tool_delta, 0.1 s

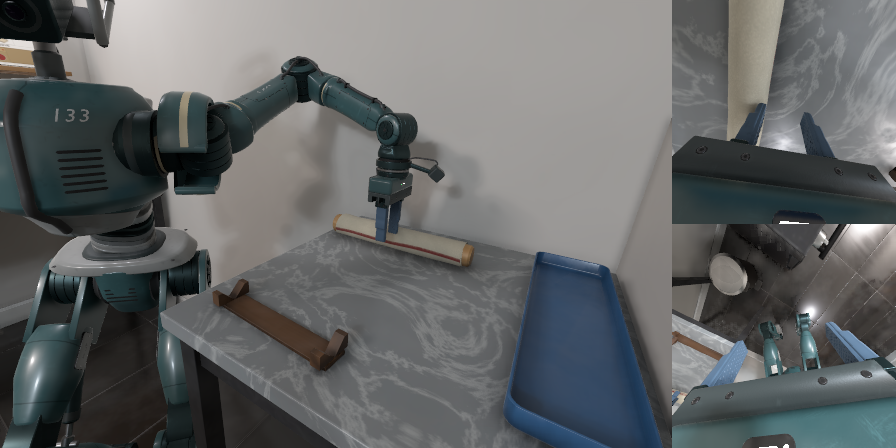R -444 6 193, 0 100 0, -98 0 -20, 110. L 117 240 641, 0 100 0, -56 0 -83, 49. Base. Camera 294, 1 33 94, 100 -3 0

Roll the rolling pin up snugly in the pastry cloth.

R500500500 L500471495500500500500
